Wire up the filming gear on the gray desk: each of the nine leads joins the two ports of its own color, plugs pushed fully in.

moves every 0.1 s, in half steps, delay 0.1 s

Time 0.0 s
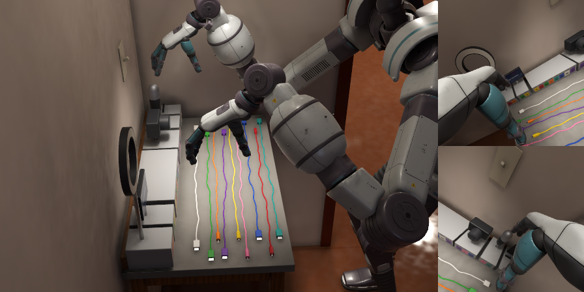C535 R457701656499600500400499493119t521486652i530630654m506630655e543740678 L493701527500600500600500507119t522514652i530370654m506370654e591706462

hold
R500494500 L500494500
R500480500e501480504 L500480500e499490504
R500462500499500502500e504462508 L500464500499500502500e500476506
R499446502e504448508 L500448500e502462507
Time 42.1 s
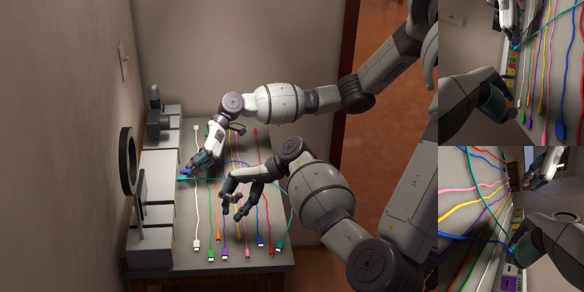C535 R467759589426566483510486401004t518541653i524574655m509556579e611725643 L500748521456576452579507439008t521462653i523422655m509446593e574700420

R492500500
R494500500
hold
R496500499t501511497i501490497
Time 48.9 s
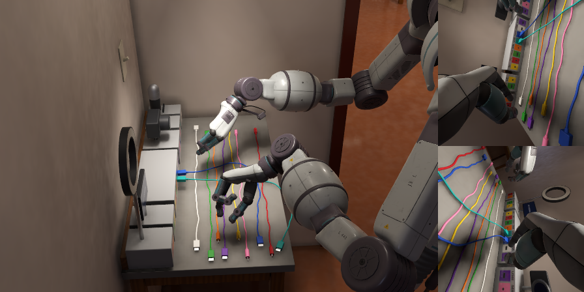C535 R477748607436576511468487406007t521538653i524577655m509554593e626726651 L495748519464576446588509453008t521462653i523422655m509446593e572704426

R510490554507534485500e509512484 L480500496502482501500
R508490555506534487500i499501500 L480500496499482502500
R503490556503536490500 L478500497499482502500
R501498557502536492500 L480502496499482502500i500499500
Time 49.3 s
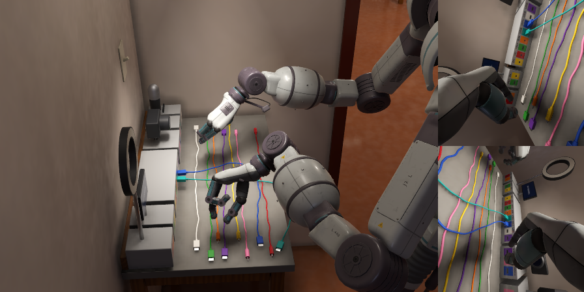C535 R479746618447580526447493415008t521538653i523578655m509554593e627727649 L491748518470576443593510464008t521462653i523422655m509446593e571707431

R496500560502536492500 L480502496499482502500
R493502556502536494500 L480502496499484502500
R490502558501538498500 L480504496499484502500
R490506558502538501500 L482504497501482503500e488506526
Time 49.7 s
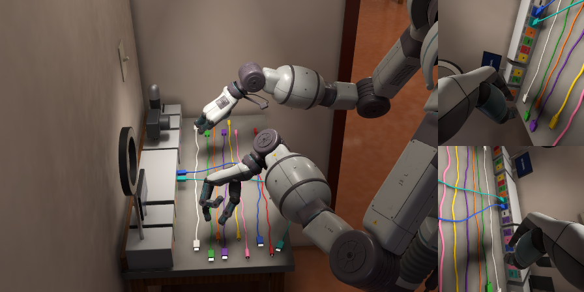C535 R479746632459583539426496432008t521538653i523578655m509554593e626729644 L487749517476576440596511476008t521462653i523421655m509446593e569710437

R486508557501536503500 L482506497501482503500
R485510556503536505500e488516452 L480506496499482502500
R485512556505536506500e485516447 L480510496499482502500
R483514555505536506500t500499500 L479510493499482502500
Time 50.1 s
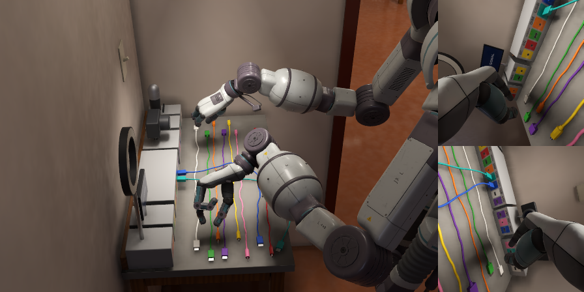C535 R477748645470582549411494455008t521538653i523578655m509554593e624732636 L484750516484576437599512489008t521462653i523421655m509446593e567711442

R481512555506536508500e482506459 L478506495499484502500
R483516553507534511500e486500483 L482508497499486502500
R483518553507534511500e485498493 L488508498499490502500
R485516548508530509500e482496498 L490506497499490502500
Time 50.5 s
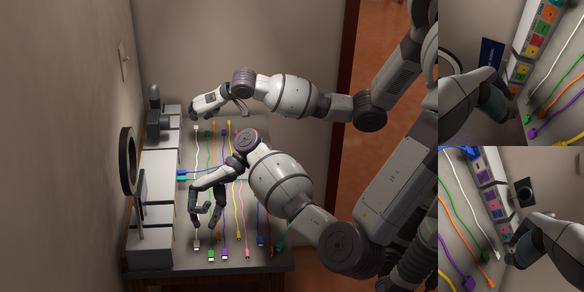C535 R473750657479579558403489479009t521537653i523578655m509554593e621734629 L480752515490576436599513501008t521462653i523421655m509446593e565713448

R487510534506524506500e483494501 L490504499500492500500
R491504520505514504500e489496501 L490504499500494500500
Re496498499
R500504500
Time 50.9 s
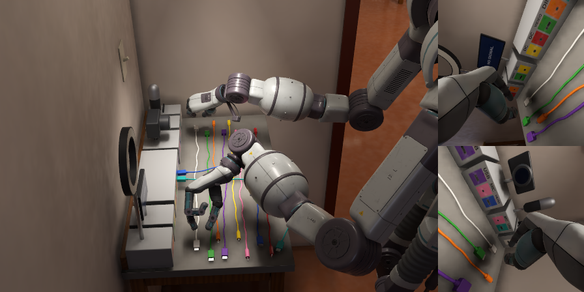C535 R472752664485576563401486494009t521537653i523578655m509554593e618733629 L478753515493576435599514506008t521462653i523421655m509446593e564714451

hold
R500502500500500500500
R498508499502500501500 L498508499496500501500
R494516498506500502500 L493516502487500500500
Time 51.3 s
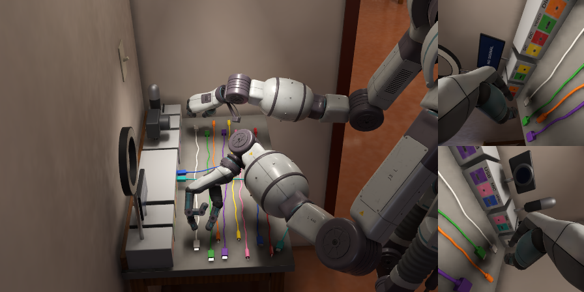C535 R472752664485576564401486494009t521537653i523578655m509554593e618733629 L478753515493576435599514506008t521462653i523421655m509446593e564714451

R492530498508498500500 L488528505479500500500
R489542496513498500500 L486540506471500499500
R486546498515498500500 L484546505467502498500
R489548496514496502500e501502498 L486548506469502499500
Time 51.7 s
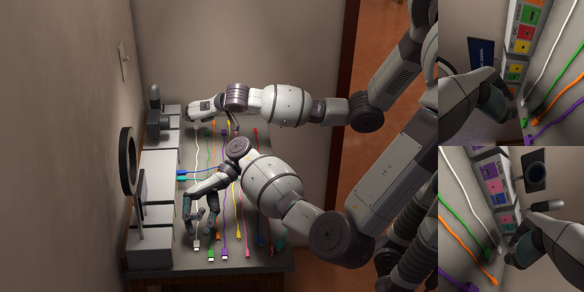C535 R469760664484570570401486492009t521537653i523578655m509554593e617733626 L475761515494561421599514503008t521462653i523421655m509446593e561715460

R492540498512498502500e502498515 L489542503479502502500
R497532501e502494520 L495536503489502501500
R499522502e502496515 L500528500
R500514500t501500500e502498507 L500518500500500500500
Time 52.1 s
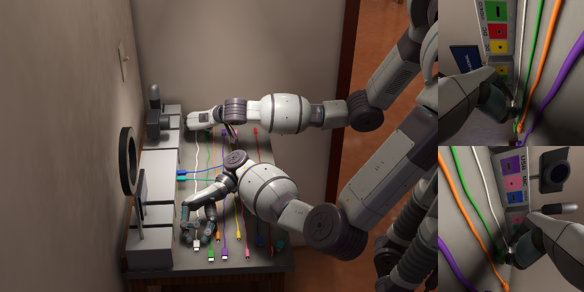C535 R468767664483566573401486490009t520537653i523578655m509554593e617733628 L473768515493552415599514501008t521462653i523421655m509446593e560716465

R502516501t502500500e504502501 L503518499
Re503502499
Rt506498501 Lt506503501
R497508503t507497501 Lt508504501
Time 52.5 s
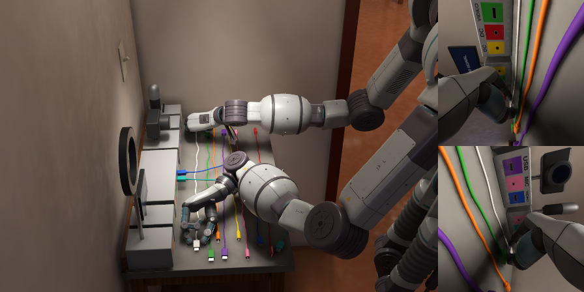C535 R468768664483566573401486490007t517539652i523578655m509554593e617732629 L474769515493552415599514501006t516460652i523421655m509446593e560716467

Rt508497501
Rt509497501i500501500 L499508497t510504502
Rt510497502 L499504497t511505502
Rt506501501i500496500 Lt506500501i500503500
Rt505503501i501495500 Lt505498501i501504500
Rt505505501i501494500 Lt504497501i500504500
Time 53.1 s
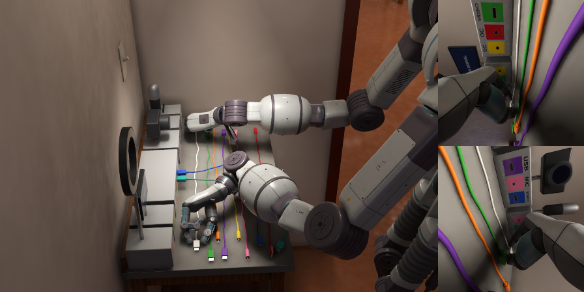C535 R468768664483566574401486490007t516539653i523578655m509554593e617733629 L474769515493552415599514501005t517460652i523422655m509446593e560716467

Rt505506500i501492499 Li501506500
Rt505507500i501492499 Li500504500
Rt505505499i501493498 Lt505495499i501506498m500500499
Rt506511497i502489496m500500497 Lt505490497i502511496m500501496
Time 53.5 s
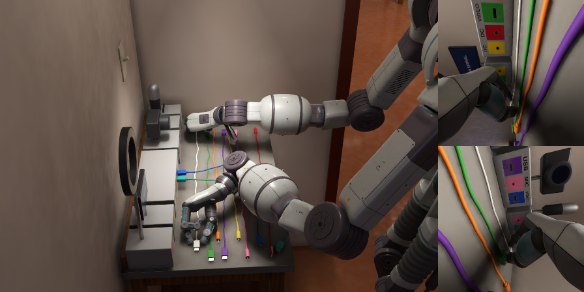C535 R468767664483566574402486490004t517541654i523575656m509554593e617733629 L474769515493552415599514501004t517459653i523424656m509446593e560716467

Rt506516495i503484494m500499496 Lt506485496i503514495
Rt506516495i503483494m500499496 Lt505487496m500500496
Rm500500496 Lt505487496i502514495m500500496
Ri503484495m500500496 L501506498i502514496m500500496
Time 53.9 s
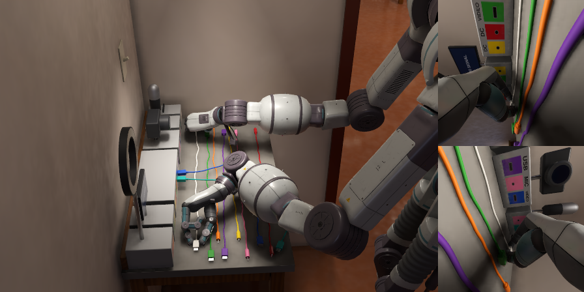C535 R468767664483566573402485490001t517543653i524575655m509553589e617733629 L474769515493552415599515501001t518457652i524425655m509446589e560716466

Rm500500496
Lm500500496
R502504501t505514496m500500496 L500502500
R503498499 L500496500m500500496
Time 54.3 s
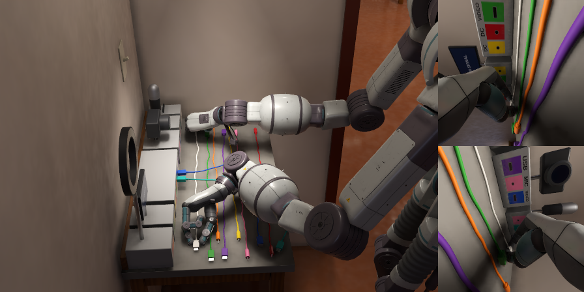C535 R468767664483566573402485490001t517543653i524575655m509554585e617733629 L474769515493552415599515501001t518457652i524425655m509446585e560716466

R501486496m500500496 L499488502
R500474492498498499500 L500480506t504489497i502512496m500499497
R504464487497494497500t503510497i501488496m500501498 L501476509503502499500t503493499i501507498
R510468480494488492500t503507499i500492498m500502499 L504476508504504495500t502495499i500506498m500499498
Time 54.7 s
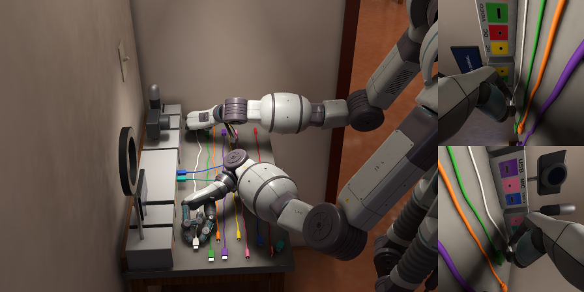C535 R468764663482566573402486489001t518542653i525574655m509554580e617733629 L473766516493552415599515501002t519457652i524425655m509446580e560716466

R515468473490482486500t503508498i501491497 L506476506507506492500t502494499e496488480
R517468466488476479500t503510497i501490497 L506478506511510491500m500499500
R520468462486472477500t503512497i502489497 L508482507514514488500m500500501
R521470460485470474500t503514496i502488496 L511486506516516482500t501493498
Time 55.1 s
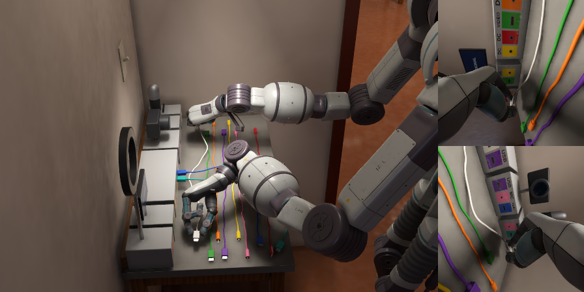C535 R470757657480572567403494478003t518541653i524574655m509556579e619730637 L474761518491557418599510496003t519459653i524425655m509444579e559713462

R521470460487470475500t503515496i502486496 L511482506517516480500t501491498i501507498
R520472458488470477500t503516495i502485495 L510480507517516480500t501490497i501509498m500500499
R519478454490468478500 L510486507515518480500t502489497i502510497
R517480453492468479500 L510486509515520480500t502488496i502512496
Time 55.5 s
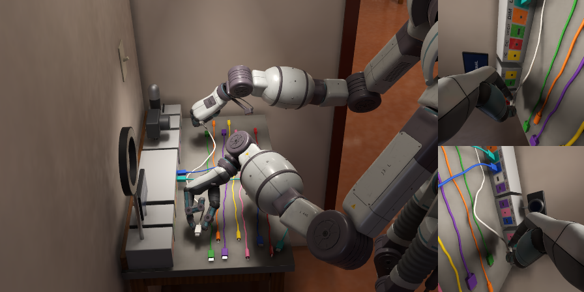C535 R475751648479580556410507457003t518542653i524574655m509556579e618725648 L476757520490567427599498485003t519458653i524425655m509445579e560712454

R516482450494466479500t504515496 L508486509514520481500t502487496i502514496
R514484448495466482500 L507486511514520481500t502486496
R512490447498464487500 L507488511512520483500
R509494446499464491500 L507488513509522486500e494482473
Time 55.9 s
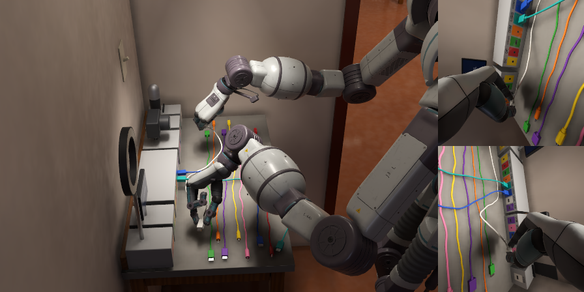C535 R479746635477585548427518434003t518542653i524574655m509556579e614719655 L478754522490576436593485467002t518458653i524425655m509445579e561708447

R507500444499462497500 L508492513507526490500
R505502445497462501500 L507492513504528493500
R502504448496462505500 L506496514503528499500
R496508453495462509500 L506498514503526505500t503489497i502512496
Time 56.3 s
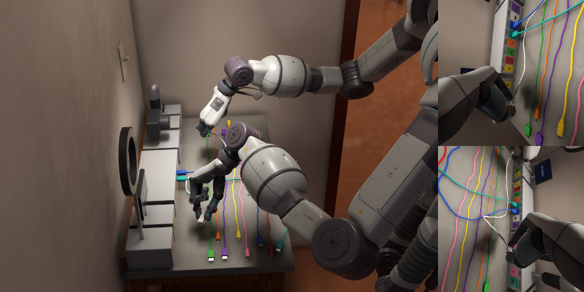C535 R480746625467585541446519418003t518542653i524574655m509556579e614718657 L479752525484579441585481451002t518457653i524425655m509445579e560706442

R494512454494464513500 L507502513501526509500t503490498i502510497
R493512456491466516500 L505500510502526515500t502491498i501509497
R490512457488466517500 L505502510503526518500t502489497i501510497
R488514458488468519500 L507504511502524520500t502491497i501508497
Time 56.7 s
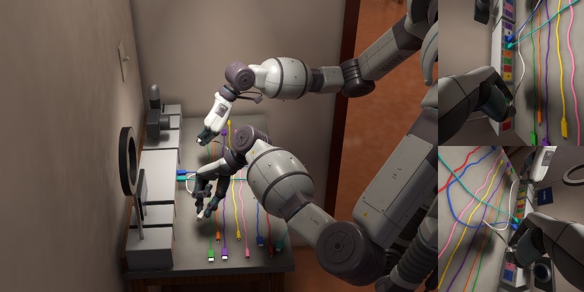C535 R477748613448582525471510405003t518542653i524574655m509556579e615717659 L480752529465578447574488434003t518458653i524425655m509445579e563704435

R485514460488468519500 L504502508502522521500t502489497i502510497
R484516464485470520500e504508489 L506504508504520522500t502488497i502512497
R482514465481470519500e500510481 L504502508504520522500t502487496i502513496
R480516462479472519500 L504502508505518523500t503486496i502514496
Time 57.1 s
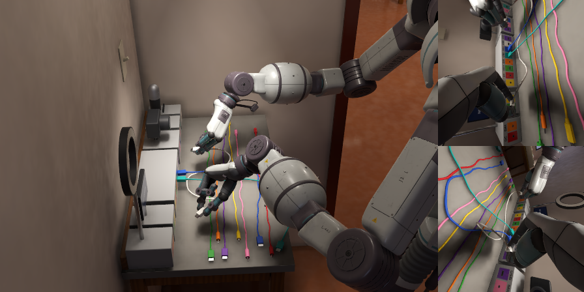C535 R474750605435576506490500400003t518542653i524574655m509556579e616718658 L480752531448572454565498424002t518458653i524425655m509445579e567703430

R481514467482476517500t503514496i502487496m500500499 L505504504504516520500
R487512475488482513500t502509498i501492498 L505506504503512516500
R492506485491488508500t502508498i501493498 L501502503503508509500t503489497i502512496
Rm500500501 Lt502493498i501507498m500499500
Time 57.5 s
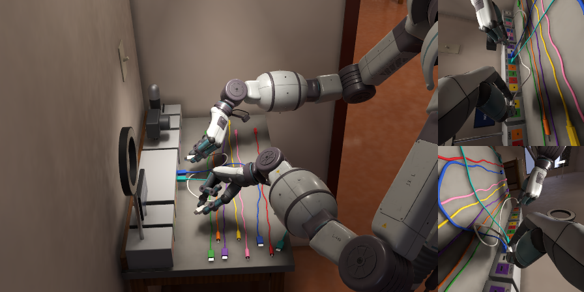C535 R470752597427567485509487401003t518541653i524574655m509556578e614720653 L480752533433565463555509417002t518457653i524425655m509445579e572703425

Lt502494498i500506498
R500500500 L502502501499500502500m500500501
hold
L500500500500500500500t502494499
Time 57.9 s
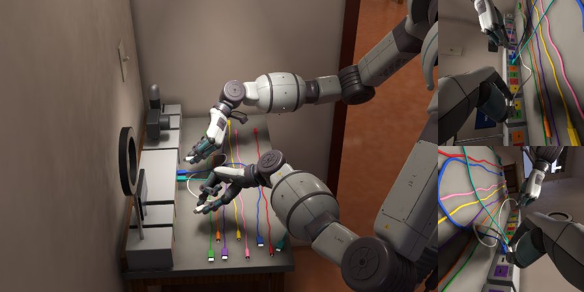C535 R470752596427566482511486402003t517541653i524574655m509556579e613721652 L480752533431564465553511416003t518458653i524425655m509444579e573703425

hold
R497510501t502510497i501490497 L500500500
R497526503501500503500t502511497
R494534505
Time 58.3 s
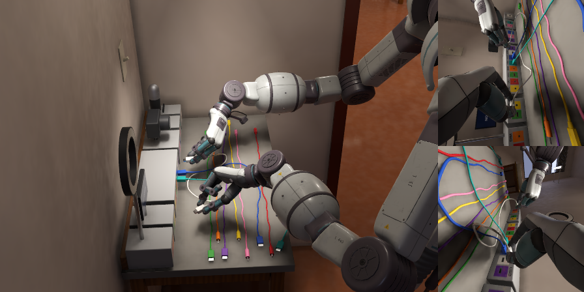C535 R469754596427566482511486402003t517541653i524574655m509556579e613721651 L480752533431564465553511416003t518459653i524425655m509444579e573703425

R493530502i502490497m500500499
R489520501
R490512499
R490506499
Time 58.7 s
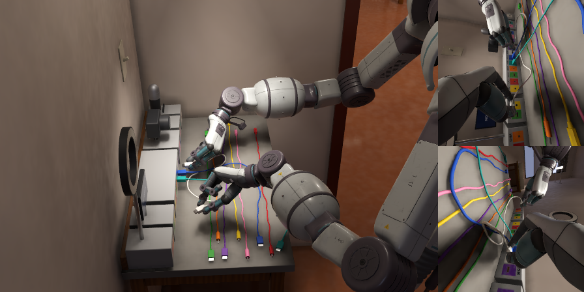C535 R467759597426565482511486402003t517541653i524574655m509556578e612722649 L480752533431564465553511416003t518459653i524425655m509444579e573703425

R492502500
R492500500
R492500500
R492500500
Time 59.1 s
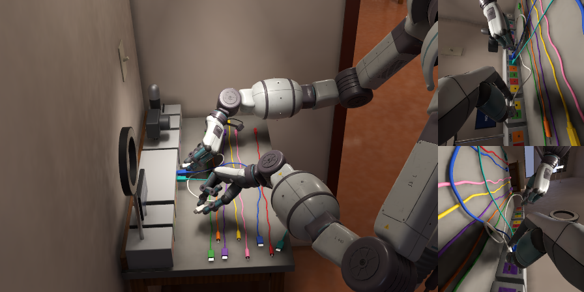C535 R466760597426565483511486402003t517542653i525574655m509556578e610721648 L480752533431564465553511416003t518459653i524425655m509444579e573703425

R495500503
R497500501
R499500497
R499500496
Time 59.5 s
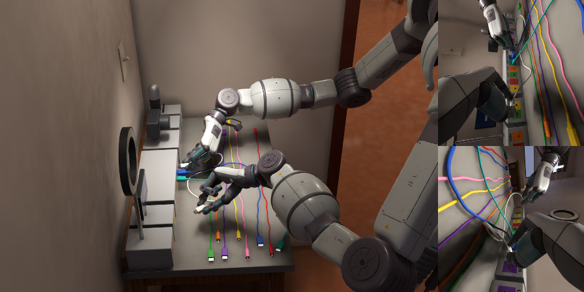C535 R464760597426565483511486402003t517542653i525574655m509556578e609721648 L480752533431564465553511416003t518459653i524425655m509444579e573703425

R499500496
R499500496498500499500
hold
R497502501498500499500
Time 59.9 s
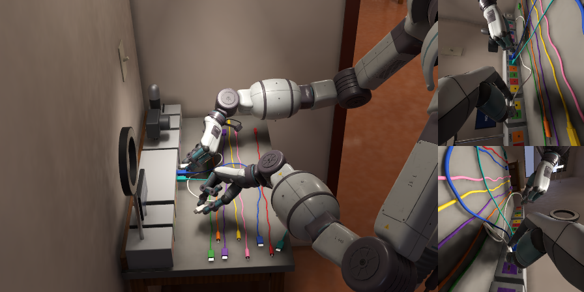C535 R464760596426565482511486402003t517541653i525574655m509556578e609721647 L480752533431564465553511416003t518459653i524425655m509444579e573703425

R497502503t504511497
R496500505498500499500
R496500505496500499500
R496502501496500501500
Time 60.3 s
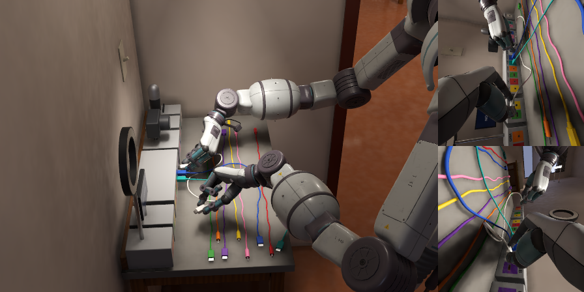C535 R464760596426565481511485402003t517542653i525574655m509556578e608721647 L480752533431564465553511416003t518459653i524425655m509444579e573703425

R494502498494500500500t504513497i501488497
R494502498t504515496i502486496
Rt504517495i502484495
Rt503518494i503482493
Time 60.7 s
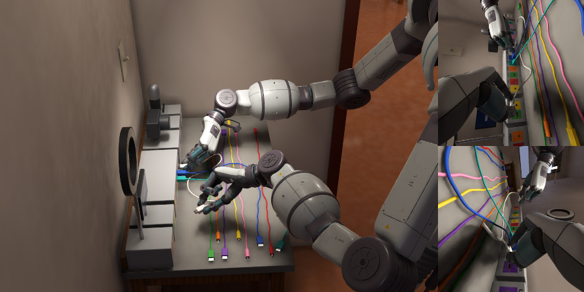C535 R463760596426564479511481402003t518542653i524574655m509556578e608721646 L480752533431564465553511416003t518459653i524425655m509444579e573703425

R497502497t503520494i503480493
Rt504521493i503480492
Ri502480493
hold
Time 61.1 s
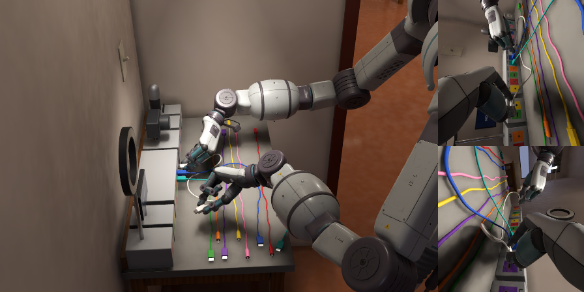C535 R463760597426564479511481402002t518542653i525573655m509556578e608721646 L480752533431564465553511416003t518459653i524425655m509444579e573703425

hold
hold
R493504496496502499500t504525492i504476491
R491504495494506500500t505532488i506469487
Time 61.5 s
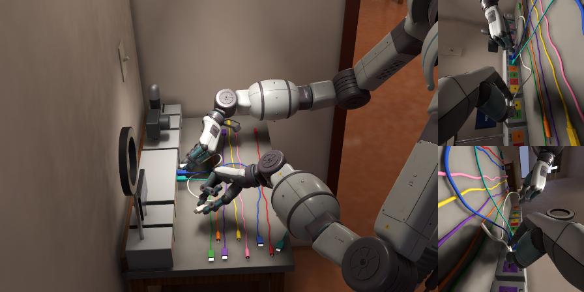C535 R463760596426564479511481402002t518542653i524574655m509556578e608721646 L480752533431564465553511416003t518459653i524425655m509444579e573703425

R489504496494506500500t505533487i506468486
R489504496494504500500
hold
hold
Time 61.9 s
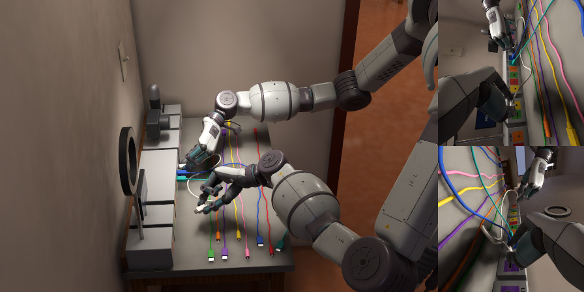C535 R463760597426564479508477403001t517543653i524573655m509556578e608722644 L481751533431564465553511416003t518459653i524425655m509444579e573703425

hold
hold
hold
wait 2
R490502497498500499500
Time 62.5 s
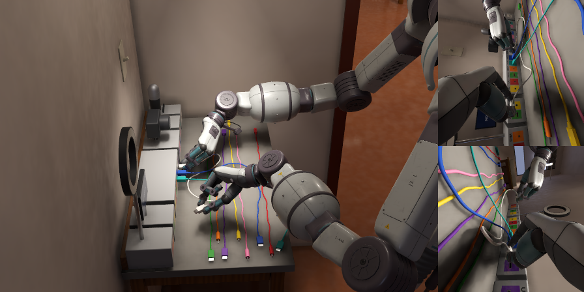C535 R462760597426564479507476403001t517543653i525573655m509556578e608723644 L480752533431564465553511416003t518459653i524425655m509444579e573703425

R489504496496502501500t508537484i506464482
R489504496494502500500t508538483i507463481
R486504498t508538483
R482504497498500499500
